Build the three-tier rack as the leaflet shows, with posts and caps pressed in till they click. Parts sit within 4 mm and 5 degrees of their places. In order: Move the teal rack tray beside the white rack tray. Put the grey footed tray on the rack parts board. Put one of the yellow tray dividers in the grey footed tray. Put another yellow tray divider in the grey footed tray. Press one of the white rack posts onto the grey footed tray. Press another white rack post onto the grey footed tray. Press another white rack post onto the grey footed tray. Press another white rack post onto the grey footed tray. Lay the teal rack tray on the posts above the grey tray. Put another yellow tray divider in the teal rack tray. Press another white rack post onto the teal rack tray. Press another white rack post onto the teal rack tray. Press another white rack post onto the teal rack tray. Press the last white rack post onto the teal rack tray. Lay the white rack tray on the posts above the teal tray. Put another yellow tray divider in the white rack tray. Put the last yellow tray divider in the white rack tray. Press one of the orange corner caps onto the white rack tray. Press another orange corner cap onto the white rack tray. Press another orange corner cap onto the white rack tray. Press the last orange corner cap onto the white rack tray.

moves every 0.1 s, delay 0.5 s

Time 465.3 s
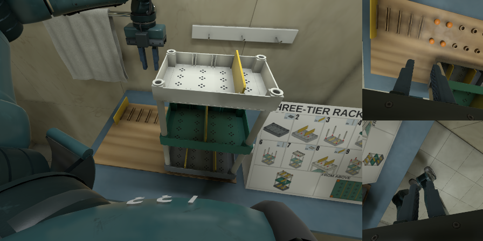C548 R603580260499600500559501419014e633523191 L474575374500600500599500486028e419521323 E529547

L460544498
L462542498
L467537498
L473530498
L480524499
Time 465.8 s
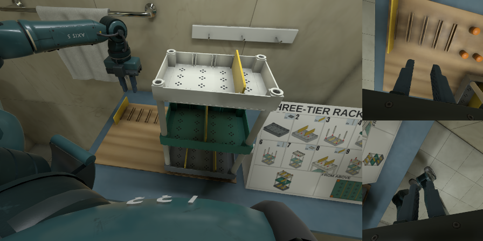C548 R603580260499600500559501419014e633523191 L450601375499600500599501486028e406532316 E529547

L487517500
L494509501
L499503500
hold
L500500500
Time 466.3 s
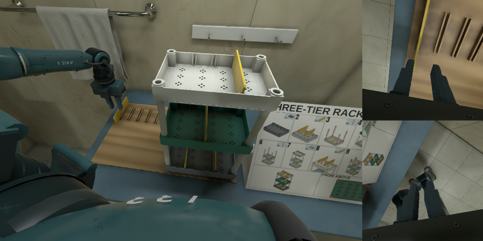C548 R603580260500600500559501419014e633523191 L433620374499600500599501486028e401538312 E529547

L500500501
L501504505
L502508509500500500487
L502515510
L501519509
L500518506
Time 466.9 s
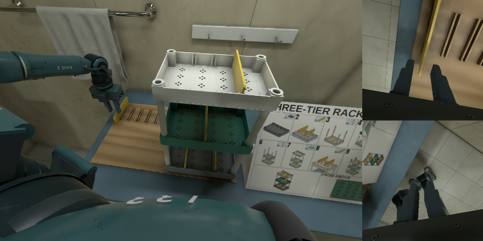C548 R603580260500600500559501419014e633523191 L431622374499600500599501486028e401539312 E529547

L500514502
L500508500
hold
hold
L500500500500500500485
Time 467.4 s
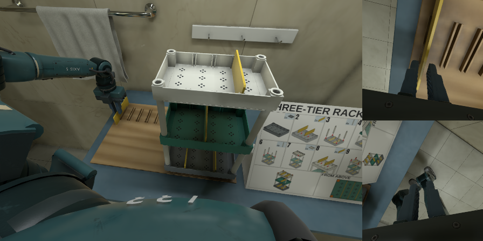C548 R603580260500600500559501419014e633523191 L432628378499600500599501486015e406540316 E529547

hold
hold
hold
hold
hold
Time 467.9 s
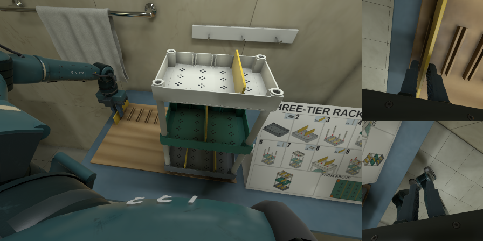C548 R603580260500600500559501419014e633523191 L432632379499600500599501486011e407541318 E529547

L500492500
L501483500
L506476498
L512470496
L520460493
L526450490
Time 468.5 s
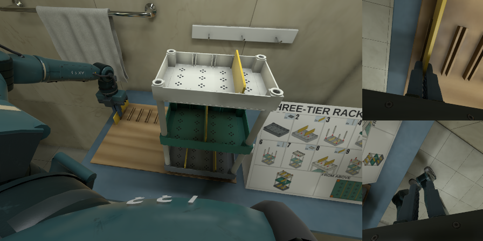C548 R603580260500600500559500419014e633523191 L432631379499600500599501486003e407541317 E529547

L529445488
L529444487
L529444486
L530444485
L530445484
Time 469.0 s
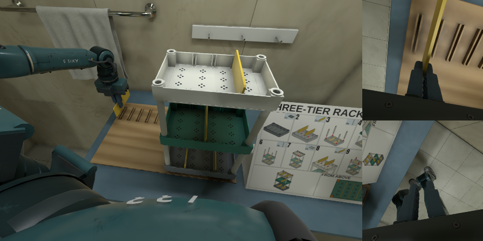C548 R603580260500600500559500419014e633523191 L440611376499600500599501486003e403537314 E529547

L531445483
L530447482
L530448480e515478508
L531449478e517474507
L531449476
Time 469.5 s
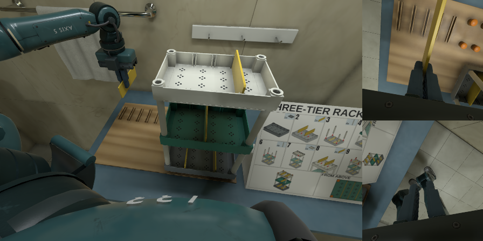C548 R603580260500600500559500419014e633523191 L457580368499600501599501487003e404531315 E529547

L532452473
L533456470
L535462465e522469500
L537469461e523467497
L539481458e524473499
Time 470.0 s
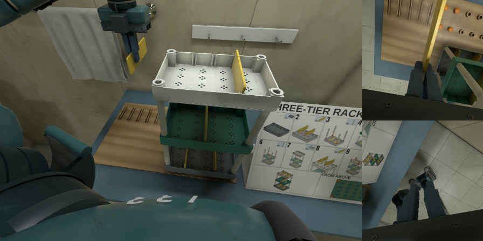C548 R603580260500600500559500419014e633522191 L472553358500600500599500487003e411521318 E529547

L540493458e524480501
L536503464e523486502
L529510471e519492502
L522513480
L515512487
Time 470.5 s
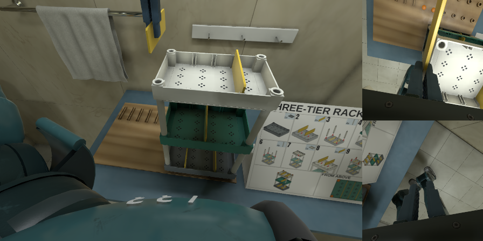C548 R603579260500600500559500419014e633523191 L492532339500600501599500487003e424505320 E529547

L508507494
hold
hold
hold
L500504500
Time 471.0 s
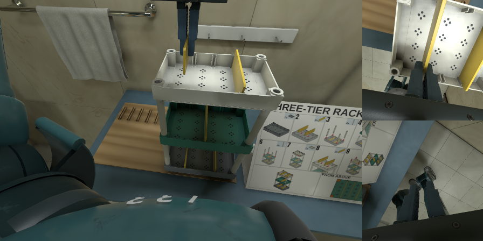C548 R603580260500600500559500419014e633523191 L509535323500600500599500486003e436498321 E529547

L500507500
L500509500
L500510500
L500512500
L500513500
L500514500
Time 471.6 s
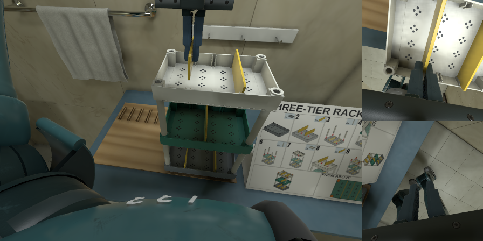C548 R603579260500600500559501419014e633523191 L510537322500600500599500486003e437499322 E529547

L500513500
L500511500
L500508500e498500500
hold
hold
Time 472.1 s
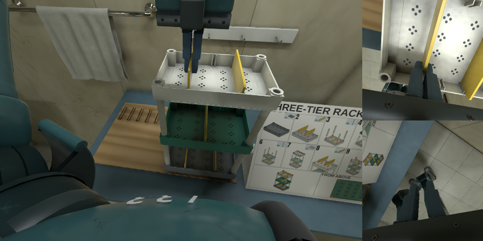C548 R603579260500600500559501419014e633523191 L510544322500600500599500487003e436501323 E529547

L500500500
hold
L500500500500500500511
hold
hold
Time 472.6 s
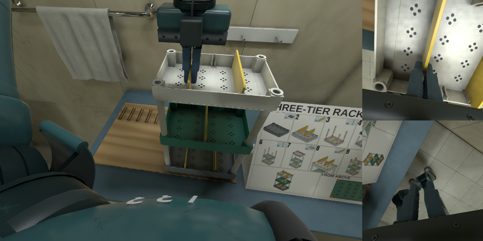C548 R603580260500600500559501419014e633523191 L510548322500600500599500486003e436502323 E529547

hold
hold
hold
L500492500500500500524
L500482502
L501474510500499500500
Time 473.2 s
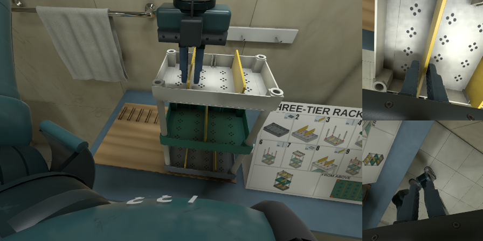C548 R603580260500600500559501419014e633523191 L510548322500600500599500486014e436502323 E529547

L502471522500497500500
L504475539500494500500e510494499
L505484554500491500500e515497502
L503500560500489500500e516504507
L501515559501488500500e514510510
L498530555501487500500e511515511
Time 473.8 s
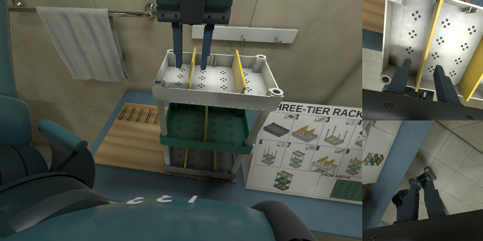C548 R603580260500600500559501419014e633523191 L511538327500600500599500489038e437500323 E529547

L496541549501485500500e508518511
L495549542501484500500
L493553536501484500500
L491557530501484500500
L489559525501484500500
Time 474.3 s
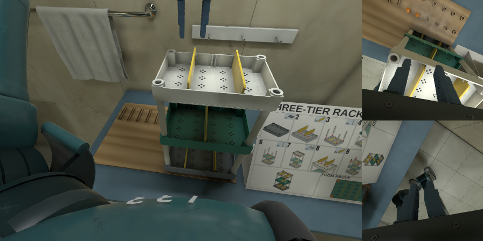C548 R603580260500600500559501419014e633523191 L511540357500600499600500510038e445503326 E529547

L488560521501484500500
L487561518501485500500e498521506
L487560515501486500500e498522505
L486559512500487500500e500526506
L485560510500488500500e499526504
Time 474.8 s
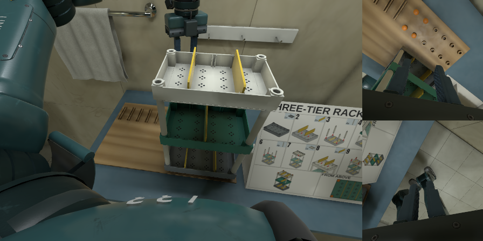C548 R603579260500600500559501419014e633523191 L507566375500600500593500536038e446513331 E529547

L485557509501490500500
L486549507501493500500
L488539505501496499500
L491530503500498499500
L493520502500499500500
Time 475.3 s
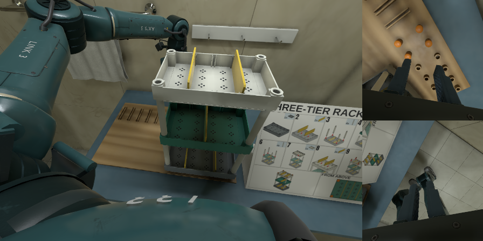C548 R603580260500600500559501419014e633523191 L499600384499600500580501560038e445527334 E529547

L497510501
hold
L500500500
hold
L500501501
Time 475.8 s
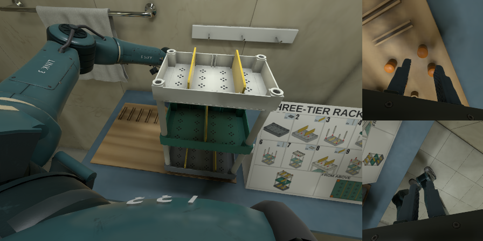C548 R603580260500600500559501419014e633523191 L492623387500600501574500568038e445540335 E529547

L498507502
L496514503500500500492
L496518503
L498517502
L500510501
hold
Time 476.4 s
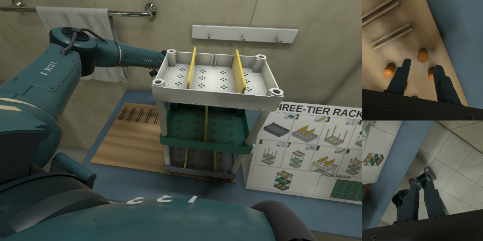C548 R603580260500600500559501419014e633523191 L492625387499600501574500568038e445540336 E529547

hold
L499500500500500500470
hold
hold
hold
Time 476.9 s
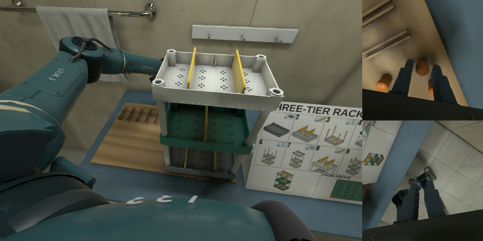C548 R603580260500600500559501419014e633523191 L491632388499600501574500568030e447545336 E529547

hold
hold
L500491500
L500479500
L500464499
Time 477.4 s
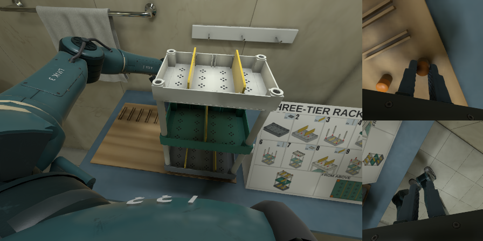C548 R603580260500600500559501419014e633523191 L490632388499600501574500568019e447545336 E529547

L500451498e489471498
L499442496
L499437493
L499436490
L498436488
L498436485
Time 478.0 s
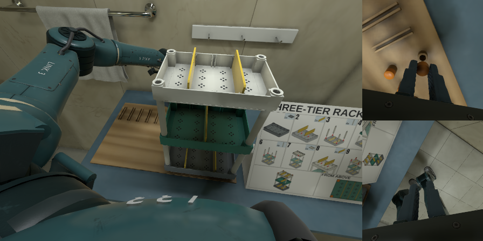C548 R603580260500600500559500419014e633523191 L490620388500600501574499568019e444540335 E529547

L498437482e489473489
L498438479
L499439475
L499441471
L499445467
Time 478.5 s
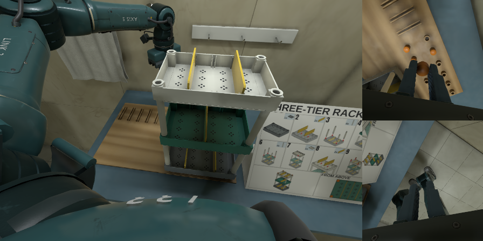C548 R603580260500600500559500419014e633523191 L490582382500600501573499568019e434521331 E529547

L500448460e491479486
L500455453e490480485
L502465447e489486486
L503475441e489489487
L505488438e489492489
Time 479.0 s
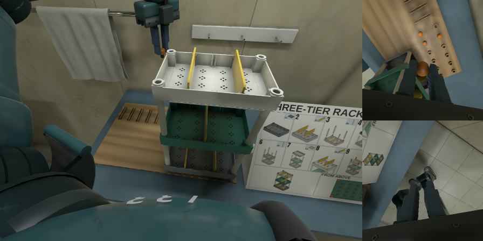C548 R603580260500600500559501419014e633523191 L489549367500600501573499568019e429509324 E529547

L506499438e491493491
L506506446e495495493
L506509455e498496495
L505511468
L504510478
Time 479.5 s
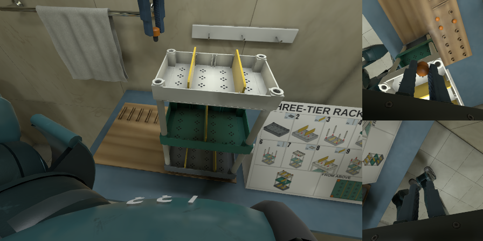C548 R603579260500600500559501419014e633523191 L491531337501600502573498568019e422501316 E529547

L502507489
hold
hold
hold
L501503500
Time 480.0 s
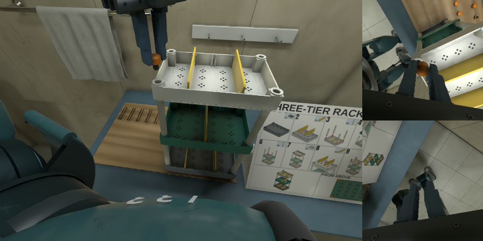C548 R603580260500600500559501419014e633523191 L494535316500600501573499568019e421499314 E529547

L501507500
L500509500
L500508500
L500508500
L500509500
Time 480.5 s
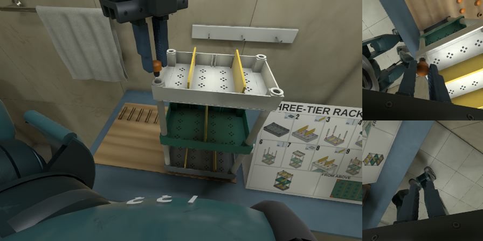C548 R603580260500600500559501419014e633523191 L494537314501600501573499568019e421499314 E529547

L500509500
L500508500
L500507500
L500509500
hold
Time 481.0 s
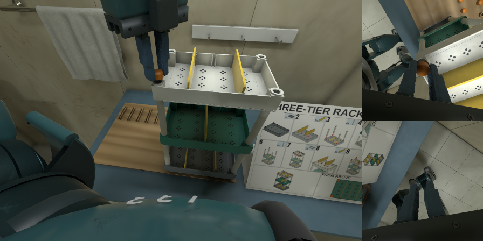C548 R603580260500600500559501419014e633523191 L494542314501600501573499568019e420501315 E529547

hold
L500504501
R500500501 L500500500499500501510
L500500500
hold
L500499500
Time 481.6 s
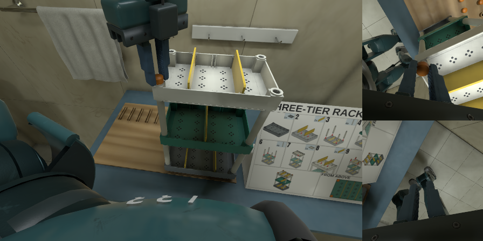C548 R603580260500600500559501419014e633523191 L494543314501600501573498568019e420502316 E529547

hold
hold
hold
L500493501500500500509e500495497
L501485504e501492496
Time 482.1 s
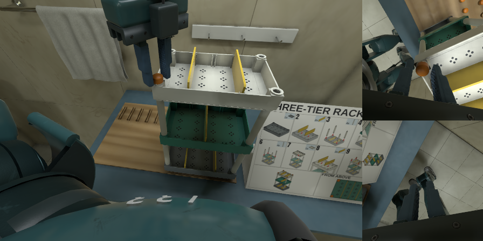C548 R603579260500600500559501419014e633523191 L494543314500600500573500568029e420502316 E529547

L501480515
L501479530500499500500
L500484546500498500500
L497491557500496500500e508503507
L492504560501495500500e505506507
L489516558501495500500e502511508
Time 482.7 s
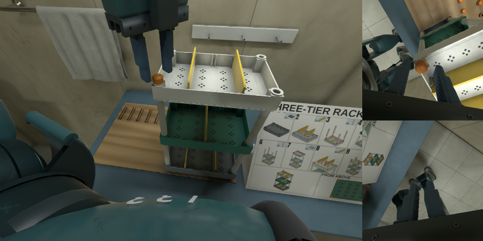C548 R603580260500600500559501419014e633523191 L494538316500600500573499568038e421500315 E529547

L487529553501495500500
L486539548501494500500
L487546541501494500500
L488552534501494500500
L490557526501494500500e496519506
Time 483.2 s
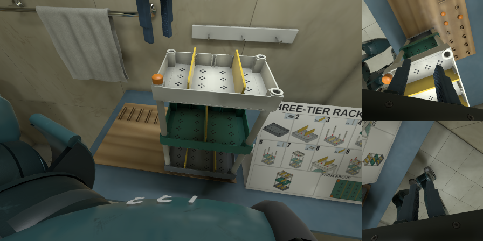C548 R603580260500600500559501419014e633523191 L492534340500600500569500572038e424501318 E529547

L492561521501494500500e497519506
L496561514501494500500e499520507
L498563509500494500500e501520507
L502564505500494500500e504520507
L505563501501494499500e507520508
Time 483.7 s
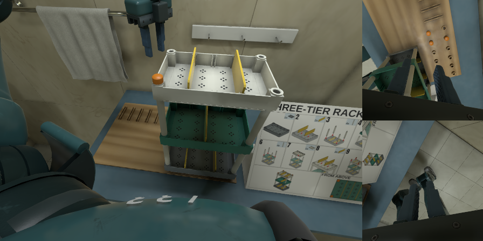C548 R603580260500600500559501419014e633523191 L484558366500600500560500580038e424513324 E529547

L508560497501495499500e509519508
L511557494500496500500e513520509
L512550493e516517509
L511539493500499500500
L509530494
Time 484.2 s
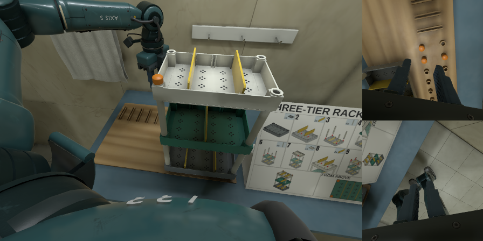C548 R603580260500600500559501419014e633523191 L483593373499600500551500586038e426524328 E529547

L506521495
L503511497
hold
hold
L498507501
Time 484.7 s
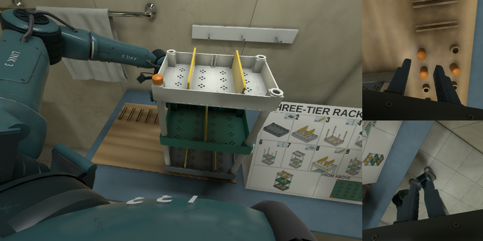C548 R603580260500600500559501419014e633523191 L489621370499600500547500589038e433534332 E529547

L496515503500499499492
L496518503
L497516501
L499510500
hold
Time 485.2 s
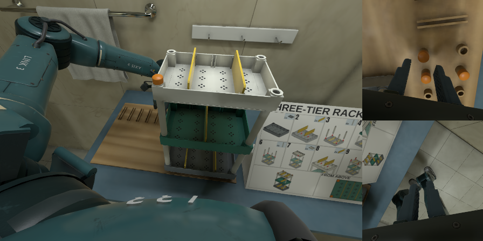C548 R603580260500600500559501419014e633523191 L490625369499600501547500588038e434535333 E529547

hold
L500500500500500500470
hold
hold
hold
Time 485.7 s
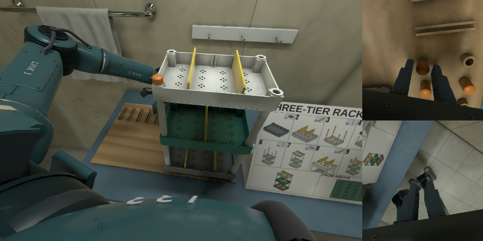C548 R603580260500600500559501419014e633523191 L488633370500600501546500589030e435539333 E529547

hold
hold
L500491500
L500480500e491495497
L499467500500499500500e488492496
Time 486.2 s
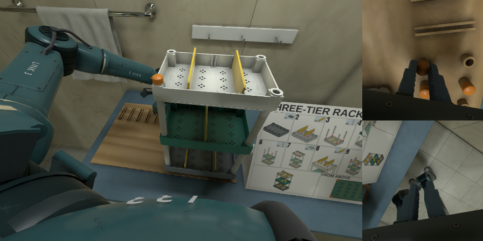C548 R603580260500600500559501419014e633523191 L488633370500600501546500589020e435539333 E529547

L499456500500497500500
L499446499500495500500
L497441498500493501500
L496439497500491501500
L496438496499489500500e489478491
L496438494499489500500e491478491
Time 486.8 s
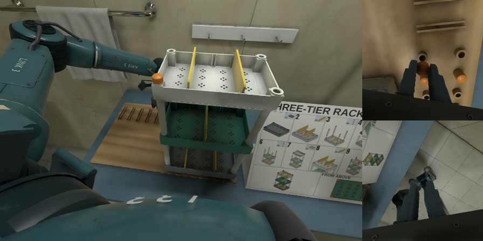C548 R603580260500600500559501419014e633523191 L488621370500600501545499589020e432536332 E529547

L495439493499489500500e493479491
L494439492499488500500e494480491
L495440490500488500500e496479491
L497439487500489500500e499476491
L500440484499490500500e503475491
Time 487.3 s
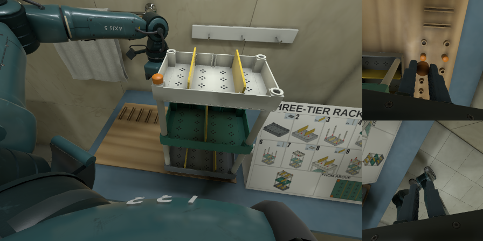C548 R603580260500600500559500419014e633523191 L486588368500600501529499596020e424525327 E529547

L508446480499491501500
L517453477500492501500
L524468477500494500500
L528485480499496500500
L524498485
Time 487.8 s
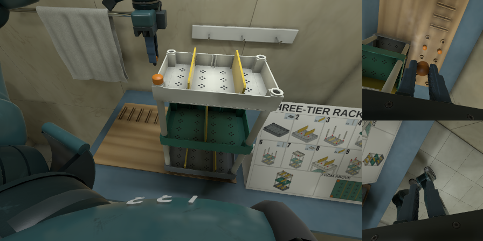C548 R603580260500600500559500419014e633523191 L484554362501600501508499600020e421513322 E529547

L517504490
L509504495
hold
hold
hold
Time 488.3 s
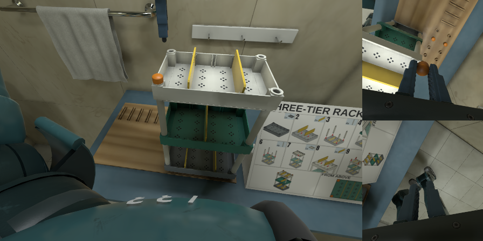C548 R603580260500600500559501419014e633522191 L497536349500600500495500600020e430501321 E529547

L499504500
L498508500501500500500
L498509501
L499508501e497500499
L500508500
L500508499
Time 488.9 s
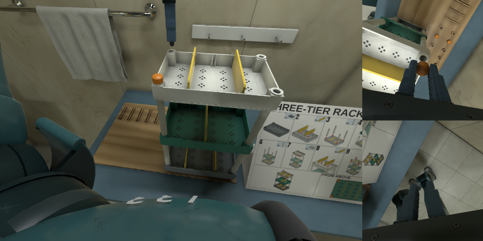C548 R603580260500600500559500419014e633523191 L499537348501600500496500600020e431501321 E529547

L500509500
L500509500
L500507500
L500509500
hold
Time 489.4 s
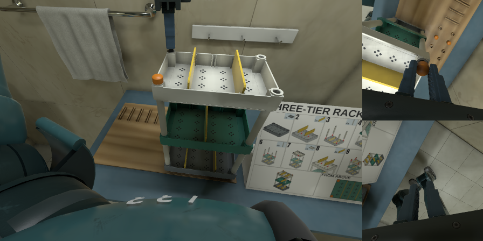C548 R603580260500600500559501419014e633523191 L498541348501600501496499600020e430502321 E529547

hold
L500504501
L500500501499500500510
hold
L500499500
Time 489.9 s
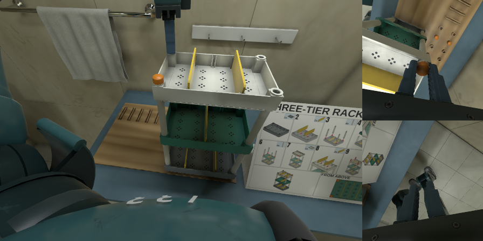C548 R603580260500600500559501419014e633523191 L498544348501600502496498600020e429503322 E529547

hold
hold
hold
L500493500500500500509
L500486502
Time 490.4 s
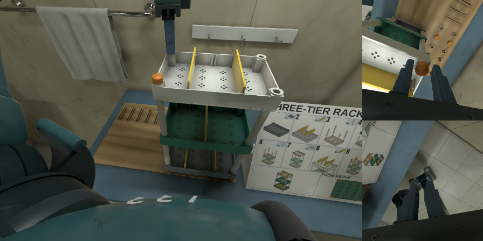C548 R603580260500600500559501419014e633523191 L498543348501600501495499600030e429503321 E529547

L501481511
L502481522500499500500
L503491532500497500500
L504506537500497501500
L504527537500496501500e516508509
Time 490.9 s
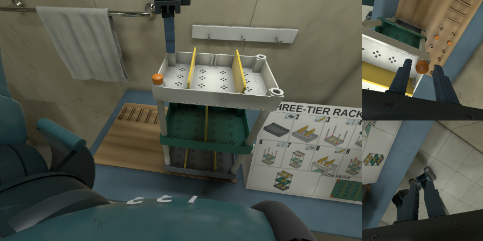C548 R603580260500600500559501419014e633523191 L498540349501600501495499600039e430502321 E529547

L505544534501494500500e510514510
L505553529501493500500e508519512
L504556524500493500500e508521512
L504558520501493500500
L504558517501493500500
